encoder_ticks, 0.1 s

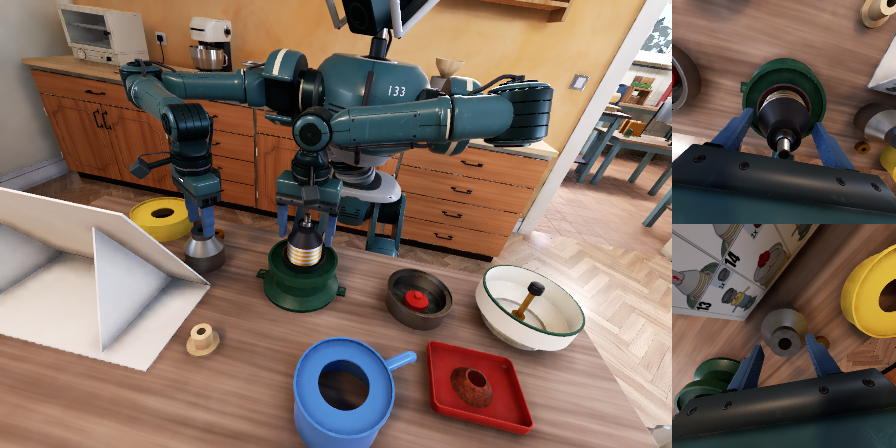R joints 81 69 -84 122 -94 90 -92, 374 -285 104, 0 0 -100, -57 -82 0, 58. L joints 105 4 -103 96 -77 77 -91, 378 -60 133, 0 0 -100, 0 -100 0, 82. Torso joints 317. Base. Camera 852 40 481, -84 -8 -54, -17 98 13
2972,2837,1094,3440,979,3071,999,58,3239,2095,872,3145,1175,2920,1012,82,317,0,0,2048

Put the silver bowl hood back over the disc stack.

2949,2837,1083,3440,955,3048,1000,18,3256,2100,891,3143,1194,2940,1007,82,317,0,0,2048
